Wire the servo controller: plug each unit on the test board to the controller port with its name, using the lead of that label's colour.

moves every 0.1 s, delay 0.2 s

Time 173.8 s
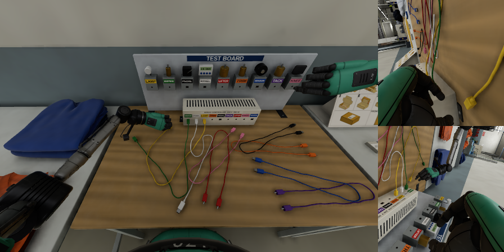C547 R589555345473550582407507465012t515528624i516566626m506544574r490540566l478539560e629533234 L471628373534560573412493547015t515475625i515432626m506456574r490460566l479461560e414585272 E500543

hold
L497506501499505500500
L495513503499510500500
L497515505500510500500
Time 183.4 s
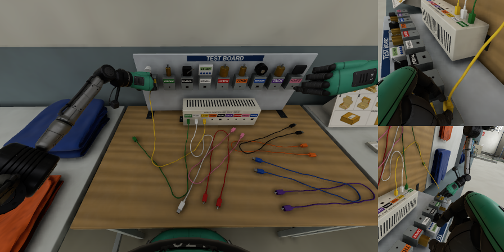C547 R589555345473550582407507465012t515528624i516566626m506544574r490540566l478539560e629533234 L452589396498561579400493502009t517469624i516436626m507455563r490457556l478458551e410570282 E500543

L500486469m500502507r500503504l500501504e477499481
L500487462500499500500m500501506r500501506l500501504
L501488455500498500500t499501500m500500505r500500504l501501503
L501488453500498500500m500500502r500500502l501500502
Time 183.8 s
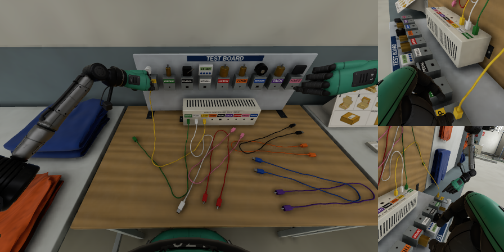C547 R589555345473550582407507465012t515528624i516566626m506544574r490540566l478539560e629533234 L452583387497561579400493502011t516472624i516434626m507457568r490459559l478460554e402570276 E500543

L501489458i499500500m500500502r500500502l501500502
L501491466500499500500r500500502
L501495481r500500502l500500502
L500498494m499499501r500500502
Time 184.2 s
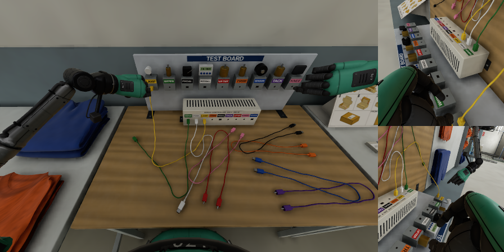C547 R589555345473550582407507465012t515528624i516566626m506544574r490540566l478539560e629534234 L453578366495560580400492500012t516473625i515434626m507457573r490459564l479460557e391569263 E500543

L500500500l500501501
hold
L499501500500499500500t499502500i500499500
L496509498500495500500
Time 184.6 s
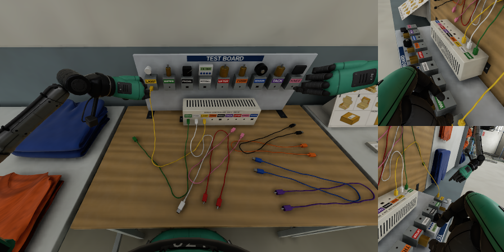C547 R589555345473550582407507465012t515528624i516566626m506544574r490540566l478539560e629533234 L453577363494560579400492499013t515472624i515434626m506456574r490459566l478461559e388568260 E500543

L492518496500491500500t500501500
L488525494501487500500
L486529493501484500500
L485532493501483500500
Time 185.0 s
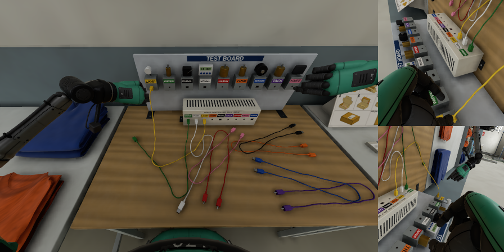C547 R589555345473550582407507465012t515528624i516566626m506544574r490540566l478539560e629533234 L450582362487560579401492489015t515474625i515433626m506456574r490459566l478461559e387569257 E500543

L485533494501483500500
L486533493500483500500
L485533493500483500500
L484533494501482500500
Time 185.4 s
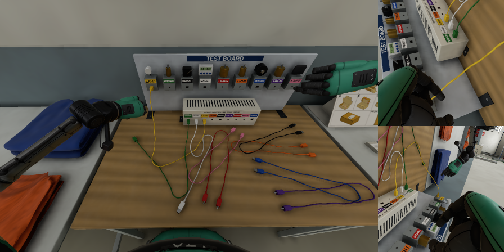C547 R589555345473550582407507465012t515528624i516566626m506544574r490540566l478539560e629533234 L444595359470560575406493468015t515474625i515433626m506456574r490459566l478461559e387574250 E500543

L485533494501482500500
L487531494501483500500
L489530495500486501500
L492529497500491501500
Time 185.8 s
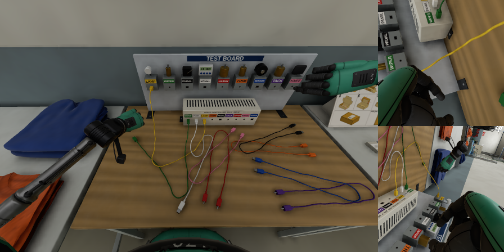C547 R589555345473550582407507465012t515528624i516566626m506544574r490540566l478539560e629533234 L436609356452560565417494445015t515474625i515433626m506456574r490459566l478461559e393584243 E500543

L495529499
L498527499500499500500
L500523499
L500514500
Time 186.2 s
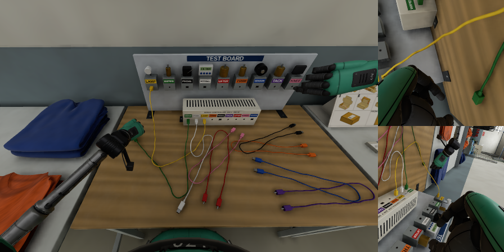C547 R589555345473550582407507465012t515528624i516566626m506544574r490540566l478539560e629533234 L432623354443559557426494433015t515474625i515433626m506456574r490459566l478461559e399591239 E500543

L500505500
hold
hold
hold
hold
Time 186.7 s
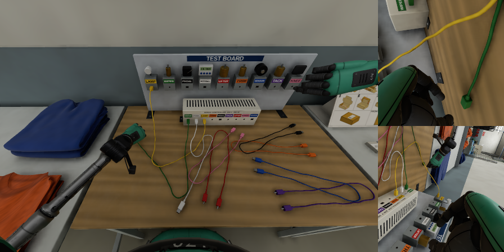C547 R589555345473550582407507465012t515528624i516566626m506544574r490540566l478539560e629533234 L432629354443559557426494433015t515474625i515433626m506456574r490459566l478461559e402593237 E500543

L500499500
hold
L499499501
hold
L500499500
L500501499
L500507499500499500500
L500514499500498500500
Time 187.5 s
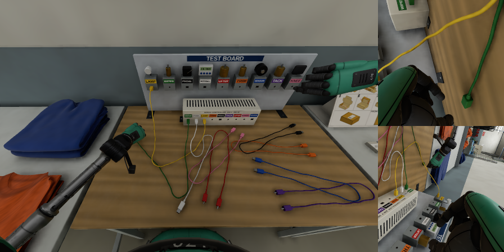C547 R589555345473550582407507465012t515528624i516566626m506544574r490540566l478539560e629533234 L432628354443559557426494433015t515474625i515433626m506456574r490459566l478461559e401592238 E500543

L499517500
L499517501
L497517502
L497516503
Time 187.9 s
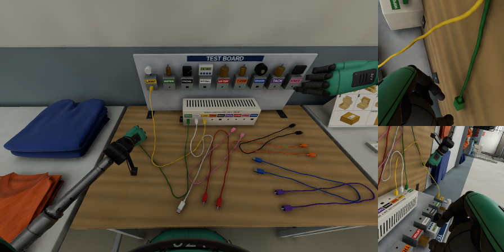C547 R589555345473550582407507465012t515528624i516566626m506544574r490540566l478539560e629533234 L432633354442559556427494432015t515474625i515433626m506456574r490459566l478461559e404594237 E500543

L498509502
hold
hold
L500500500499499501500t500496500i500504500
